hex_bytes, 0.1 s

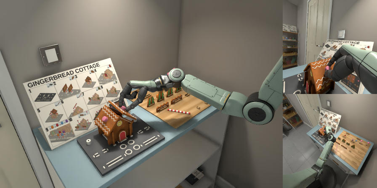R -90 494 757, -58 70 -43, -81 -48 32, 6, tips 20 39 148, 22 73 150, 8 54 76, -13 51 67. Camera 631, -2 50 87, 100 4 0

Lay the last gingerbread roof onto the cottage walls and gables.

800801815800800800FFF800800800800800800800800800800800800
